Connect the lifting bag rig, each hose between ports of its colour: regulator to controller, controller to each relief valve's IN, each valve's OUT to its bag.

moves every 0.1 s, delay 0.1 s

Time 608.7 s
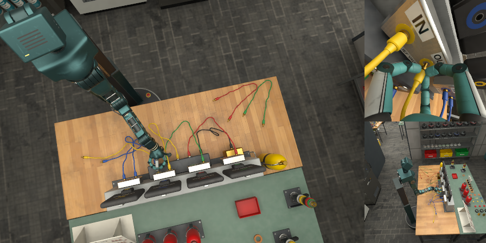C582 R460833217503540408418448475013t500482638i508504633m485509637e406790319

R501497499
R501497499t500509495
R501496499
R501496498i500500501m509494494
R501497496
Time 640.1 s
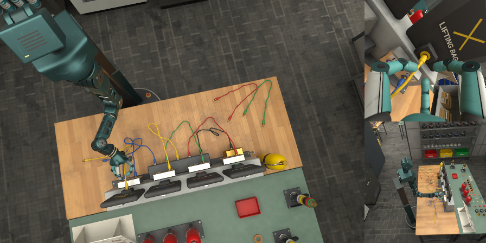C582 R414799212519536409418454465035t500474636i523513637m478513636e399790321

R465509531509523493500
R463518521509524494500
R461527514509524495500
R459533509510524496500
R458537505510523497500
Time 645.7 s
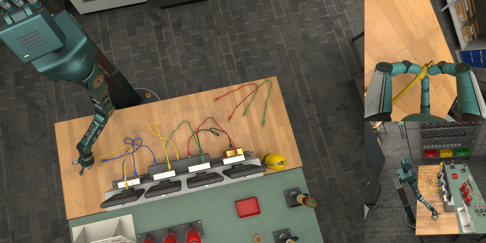C582 R329851229436574480441469575016t500482635i512507633m485509635e388788307

R514441495491490515500i496498499m510493493
R518440496491490514500t500509495i496498499m511492491
R521442497491491513500t500509494i496498499m513491489
R524444497491491512500t500510493m514490488
R528446497491490511500m514490488
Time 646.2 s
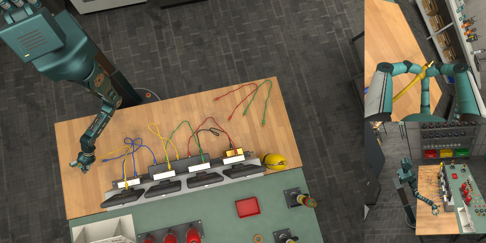C582 R338818226425550457436465569013t500483636i509505631m485509636e398790321

R531447497491489510500i497499500m514490488
R534450497491489509500i498499501m514489488
R538453497491489508500m514489487
R541455497490487507500m514489487
R543457498490486506500t500510492m513489487
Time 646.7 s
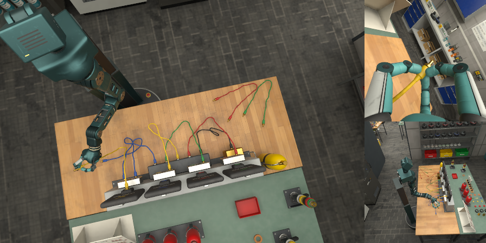C582 R357790224430529435429465561013t500483636i508505632m485508636e402791331

R547462499492485505500i498499501m513489486
R551467500493484505500m513489486
R555475500495483504500m513488486
R557485501497482503500i499500501m513488486
R559497501501480502500m513488487
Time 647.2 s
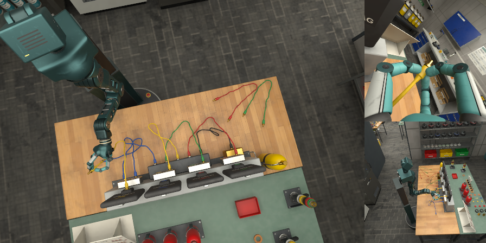C582 R385771223451513414416465542013t500483636i509505632m485508636e401790337

R560506502504480501500t500511492i499500502m513488487
R559515505506480501500m513488486
R557521507507480501500i500500502m513488486
R555526509508480501500m513488486
R553530511509481502500m513488486
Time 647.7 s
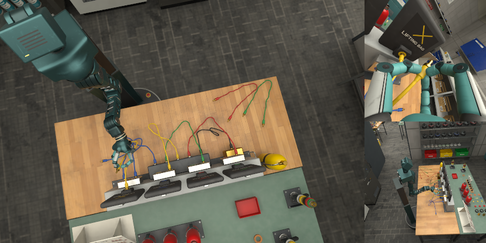C582 R418777226484520403408461507013t500483636i509505633m485508636e398790340

R550535511510482503500i499500502m513488486
R547538510510483503500i500500502m513488485
R542543506509485502500m513488485
R538548500509487502500m513488485
R533551494508490503500m513487486
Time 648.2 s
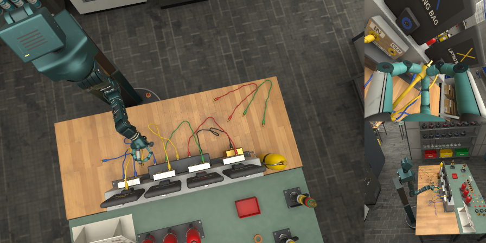C582 R444799231512536408414458472013t500483636i509505633m485508636e396790337

R528553490507493503500i500501503m513487486
R523556487506495503500i501501503m513487486
R519556486506497503500i500501502m513487485
R512546489505498503500m513487485
R507533492504499502500i499500500m513487485
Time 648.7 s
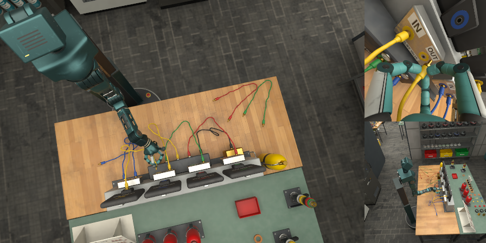C582 R458828225519547414420457459014t500483636i511506636m485508636e401791326

R503517496i498500500m513487486
R500505500501500501500t500509493i499500500m511489488
Rt500508494i500501500m510490490
Rt500507495m509491491
R500499499t500508494m510490490
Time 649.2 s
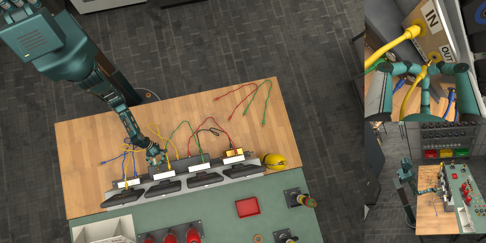C582 R459835224518550415421456457015t500482636i511506635m486508636e403791322

R501498496500503501500m510490490
R502496494500505502500m510490490
R502497497500504501500m510490490
Rm510490490
Rm510490490
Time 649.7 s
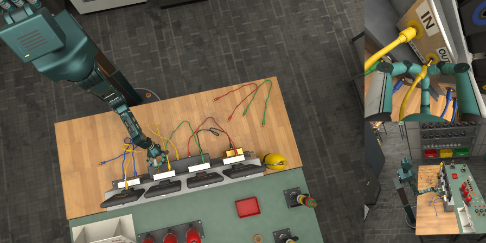C582 R460834222513550415420455461015t500482636i512507635m486508636e404790321

R500499500m510490490
Rm510490490
Rt500508495m510490490
Rm510490490
R500501499m510490490
Rm510490490
R500501498m510490490
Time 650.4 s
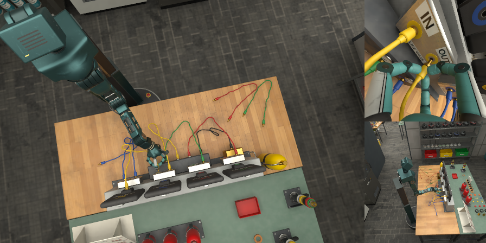C582 R460834222513550415420455461015t500482636i512507635m486508636e404790321

R500501497m510490490
R500500496m510490490
R501500495m510490490
R501499496499501501500i499500500m510490490
R501497498498502502500i499500500m510490490
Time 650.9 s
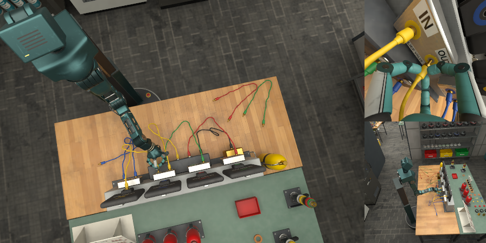C582 R460834220513550415420455461015t500482636i512507635m486508636e405790319

R501496499496502501500m510490490
R501495498495501500500t500509494i497499498m511489489
R501497498494500499500t500510494i491495492m512489489
R501498497493500498500i491495492m513489489
R500500498495500498500i495497496m511489489
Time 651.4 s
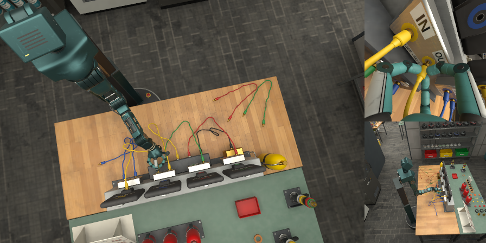C582 R460833219511544411419451466013t500482636i510506634m486508635e405790320

Ri498499499m512489489
Rt500511493i499499500m512488488
Rt500511492i499499501m512488488
Rt500510493m512488488
Rm512488488
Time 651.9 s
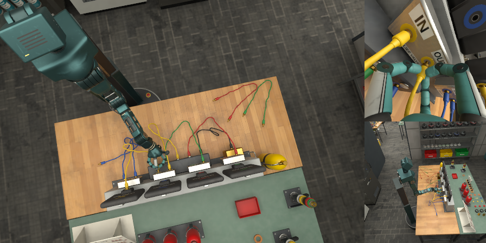C582 R460832219512540409419451468012t500482636i508505631m486508635e404790321

Ri499499501m512488488
Rm512488488
Rt500513490i497498499m515486484
R501499499t499518485i490494493m521484477
Rt499519485m522483476
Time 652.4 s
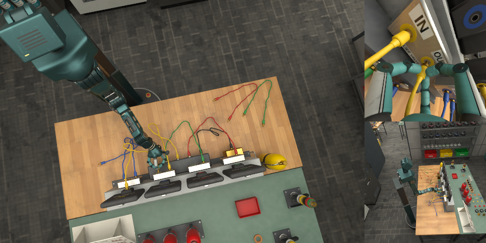C582 R460832219512540409419451468013t500482636i508505633m486508635e404790321

Rm522483476
R501499497t499518485m521484477
R501499496t499517486i491495494m520484478
R501499494499500500500i492495496m519484480
R502499493t499516487i493496496m518485480
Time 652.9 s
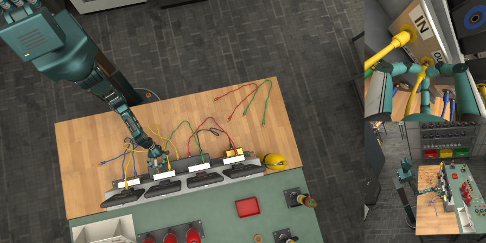C582 R460832219512540409419451468013t500482636i508505633m486508635e404790321

R502499493i494496497m518485480
R501500495t499515488i495497498m517485482
R501500496m517485482
Ri496497499m517485482
Rm517485482
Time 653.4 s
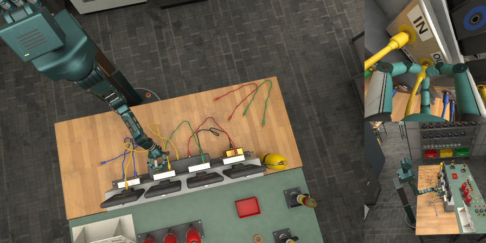C582 R460832218512540409419451468013t500482636i508505633m486508635e405790320

Ri496498499m517485482
Rm517485482
Rt500512491i497498500m514489487
R500500498t500504497i499499500m505495496
R500500500t500499500i501500500m500500501
Rm499501500
R500501501500499500500t500498500i502501500m498501500
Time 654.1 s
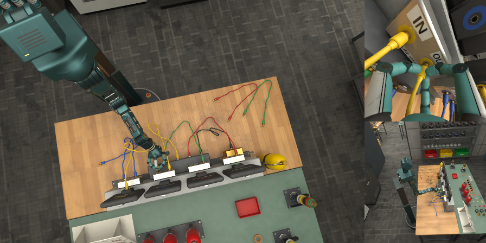C582 R460832218512539409419451469013t500482636i508505633m485508635e404790320

R500501505498497499500t500497500i503502500m498501499
R499501509496496498500t500494500i507504501m495503500
R498501511495496497500t500496500i509505502m494503500
R498501510496496497500i508505503m494503501
R498501506497497498500m499501500
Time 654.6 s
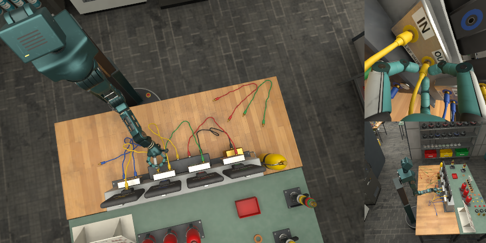C582 R460832221517535408419452467026t500476636i515508634m480511636e402791324

Rm501500500
Ri502501501
hold
hold
Rt500501500i499500500
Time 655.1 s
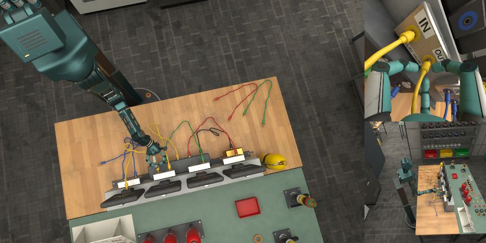C582 R460833223520532407419452466031t500476636i520512636m479512636e401791325

Rt500505500i496498500m504498500
hold
Rt500504500i496498500
Rt500503500i496498500m504498500
Rt500503500i496498500
Rt500503500i496498500m504498500
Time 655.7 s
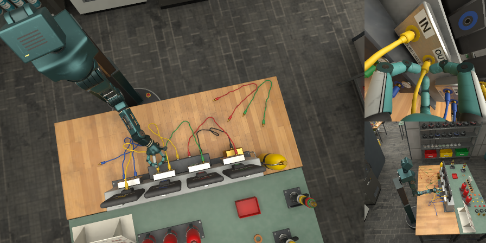C582 R460833223520532407419452466020t500482636i515509636m484509636e401791325

Rt500504500i496498500m504498500
Rt500504500i496498500m504498500
Rt500504500i496498500m504498500
Rt500504500i496498500m504498500
Rt500504500i496498500m504498500
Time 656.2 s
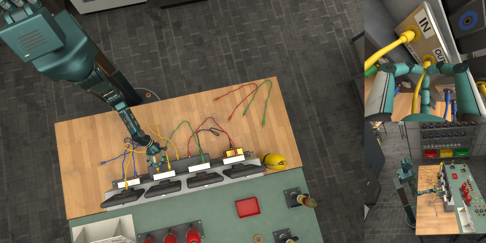C582 R460833223520532407419452466008t500487636i510506636m488507636e401791325

Rt500504500i500500499m504498500
Rt500505500m502499500
Rt500507494i490494492m510494492
Rt500517485i477487479m522487478
Rt500524477i472484468m529483465
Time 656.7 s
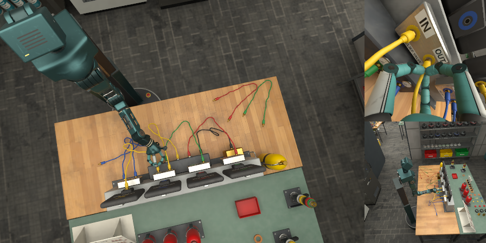C582 R460832223520532407419452466002t500490637i506503634m490506637e401791326

R501500498t500520482i478488477m526485472
R501500497t500516486i482489482m523487478
R502500494t500513491i485491488m519489484
R502500490t500514489i483490485m521488481
R503500487t500517486i481489481m523486477
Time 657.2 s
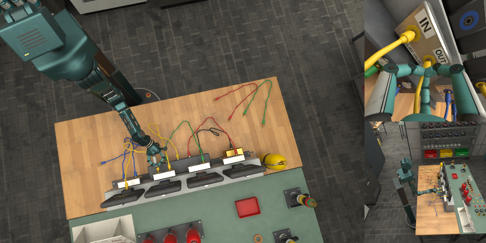C582 R460833222520532408419452466000t500492635i504502633m491505636e401791325

R503500485t500519483i478487477m526485472
R503500484t500521481i476486473m528484468
R503501488t500523478i474485469m530483464
hold
hold
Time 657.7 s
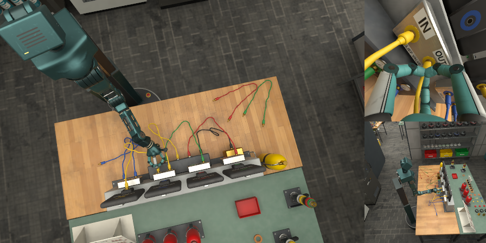C582 R460833221520532408419452466000t500493633i505503632m491505635e403791323

Rt500522480
hold
hold
R502500493
R500500498
R500500500
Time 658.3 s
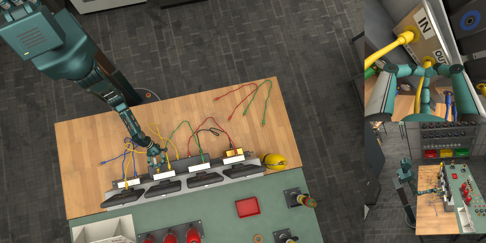C582 R460833221520532407419452466000t500493633i505503632m491505635e403791323

R500500501
Rm530483464
Rm529483465
R500501499t500519483i476486475m527484470
Rt500517487i479488480m524486476
Rt500514490i483490485m521488481
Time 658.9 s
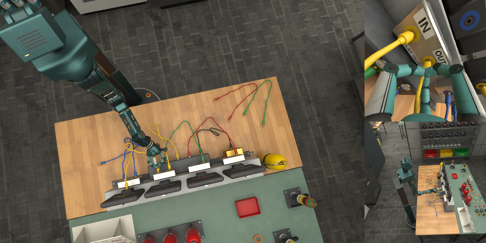C582 R460833221520532407419452466000t500493634i504503632m491505635e402791324

R500500499500500501500t500514489
Rt500517486i479488480m525486475
Rt500519483i477487475m527484470
Rt500520481i476486473m528484468
Rt500514486i482489480m523487476
Rt500499497i498499495m506496491
Rt500485501i515508502m490506499
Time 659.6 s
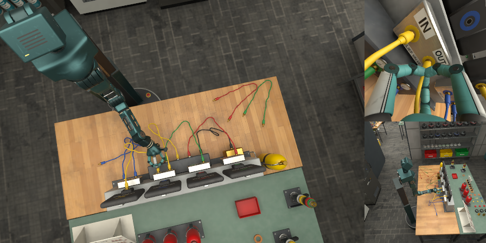C582 R460833221520532407419452466000t500493635i504503633m491505636e402791324

Rt500481503i519511504m487508501
Rt500480504i519511505m485508502
Rt500491502i509505503m492505502
R500500501t500499500m498501501
hold
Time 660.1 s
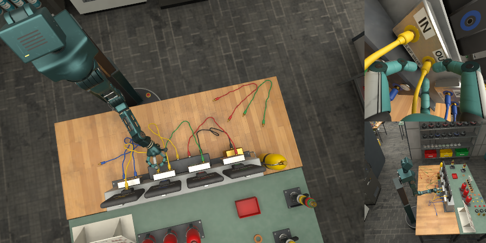C582 R460833221520532407419452466037t500472637i523513636m477513636e402791324

hold
hold
hold
hold
R499496505
R497491512
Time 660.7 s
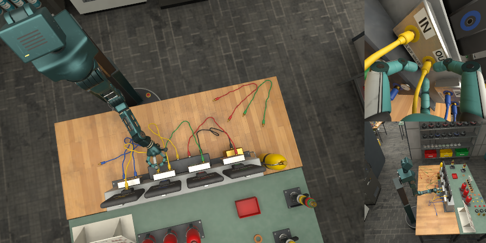C582 R460833221520532407419452466035t500474637i523513637m478513637e402791324

R494480526501500499500
R490469539504501499500
R482466537510505500500
R473469525517511500500
R461475515519517500500
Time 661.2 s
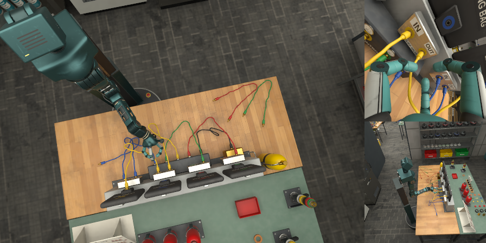C582 R453820237516542411417456465035t500474637i523513637m478513637e394790336

R451480509518521501500
R444485506516523500500
R440490503513525499500
R439496502510524499500
R438502500507523498500
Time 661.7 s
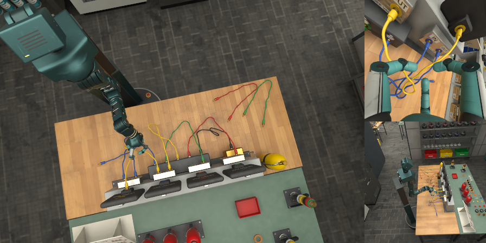C582 R424812242484567427407465488035t500474637i523513637m478513637e395790340

R439510498505522498500
R440516497504522498500
R442523497503521497500
R444528497502521497500
R448534497501521497500
